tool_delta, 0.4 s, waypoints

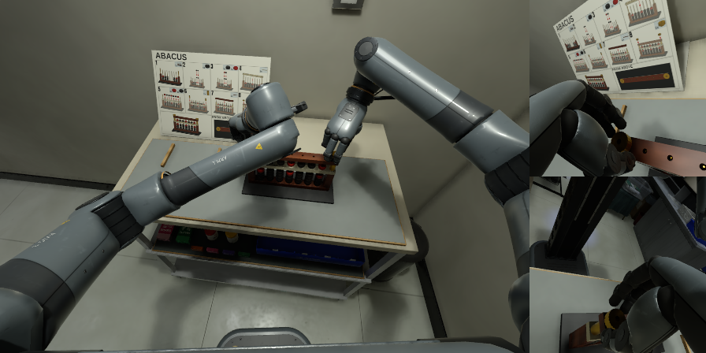R 198 454 432, 0 100 1, -65 1 -76, 29, tips 17 24 123, 26 69 124, 6 70 125, -13 40 66. L -39 453 465, 0 100 1, 58 1 -81, 30, tips 17 -24 124, 26 -70 125, 6 -70 125, -13 -40 66. Camera 635, 0 79 62, 100 0 0

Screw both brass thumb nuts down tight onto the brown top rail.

R500500500500500503491t500504500i500496500m500494499r500500500 L500500500500500502487t500494500i499507500m500508500r500500499
